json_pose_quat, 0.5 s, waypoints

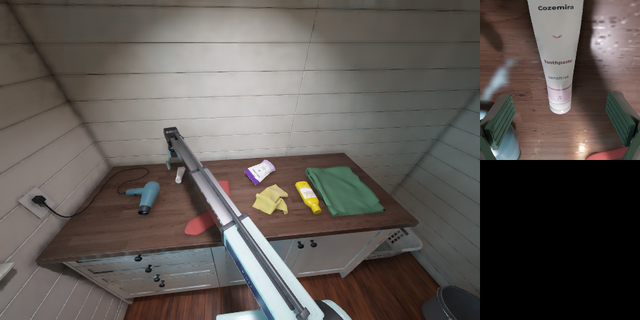R 871 475 68, -26 -2 -97, 7 -100 0, 96. Base. Head -6 37. Camera 41 161 734, 79 -8 -60, -10 -99 0
{"arm": {"position": [0.871, 0.475, 0.068], "rotation": [0.004, 0.991, 0.033, -0.132], "gripper": 0.096}, "base": [0.000, 0.000, 0.000], "head": [-0.102, 0.648]}

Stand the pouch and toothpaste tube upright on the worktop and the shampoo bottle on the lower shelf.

{"arm": {"position": [0.854, 0.478, 0.020], "rotation": [0.004, 0.991, 0.028, -0.128], "gripper": 0.070}, "head": [-0.104, 0.648]}
